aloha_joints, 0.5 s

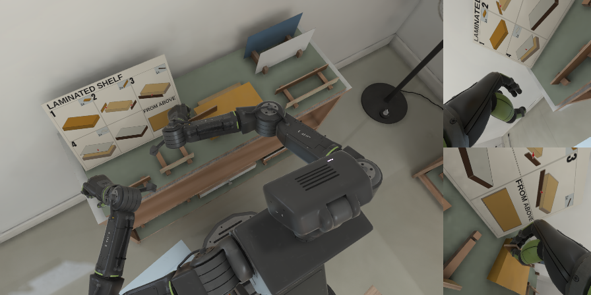R joints 74 -9 -88 65 28 -103 59, 547 33 115, -1 -53 -85, 100 -1 -1, 0, tips 15 38 124, 24 53 126, 6 55 125, -10 42 56, -22 42 51. L joints 15 65 -16 128 25 -92 24, 428 419 161, -1 53 -85, -100 0 1, 31, tips 15 -24 124, 23 -69 125, 7 -69 125, -10 -40 66, -21 -39 60. Torso joints 437. Base. Camera 43 254 1222, 30 -23 -93, -51 -86 5
[0.267, 1.128, -0.271, 2.236, 0.437, -1.605, 0.415, 0.32, 0.015, -0.024, 0.124, 0.023, -0.069, 0.125, 0.007, -0.069, 0.125, -0.010, -0.040, 0.066, -0.021, -0.039, 0.060, 1.290, -0.150, -1.530, 1.142, 0.493, -1.791, 1.030, 0.00, 0.015, 0.038, 0.124, 0.024, 0.053, 0.126, 0.006, 0.055, 0.125, -0.010, 0.042, 0.056, -0.022, 0.042, 0.051, 0.437, 0.000, 0.000, 0.000]

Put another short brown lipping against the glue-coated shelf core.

[0.269, 1.125, -0.274, 2.233, 0.435, -1.604, 0.412, 0.32, 0.015, -0.024, 0.124, 0.023, -0.069, 0.125, 0.007, -0.070, 0.125, -0.010, -0.040, 0.066, -0.021, -0.039, 0.060, 1.290, -0.152, -1.530, 1.134, 0.493, -1.786, 1.027, 0.00, 0.018, 0.050, 0.120, 0.022, 0.046, 0.123, 0.006, 0.049, 0.122, -0.011, 0.042, 0.056, -0.022, 0.042, 0.051, 0.437, 0.012, -0.127, -0.007]
